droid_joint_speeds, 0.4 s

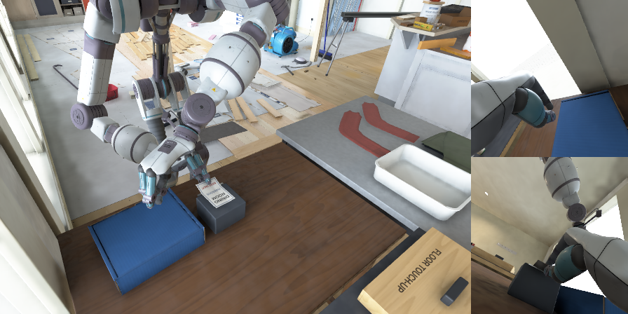R joints 11 24 -22 104 -119 -32 134, 662 -182 87, 96 6 -29, 29 1 96, 0, tips 22 51 152, 25 66 155, 9 56 79. L joints 115 -4 -122 72 56 -8 55, 757 -383 202, 16 -30 -94, -43 83 -34, 0, tips 22 -46 153, 25 -70 155, 8 -54 93. Torso joints 509. Base. Camera 1277 -516 736, -64 47 -61, 58 82 3

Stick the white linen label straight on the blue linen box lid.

[0.00, 0.01, -0.01, 0.00, 0.01, -0.01, -0.01, 1.00, 0.000, 0.000, 0.000, 0.000, 0.000, 0.000, 0.000, 0.000, 0.000, 0.00, 0.00, 0.01, 0.01, -0.01, -0.01, 0.00, 1.00, 0.000, 0.000, 0.000, 0.000, 0.000, 0.000, 0.000, 0.000, 0.000, 0.000, 0.000, 0.000, 0.000]
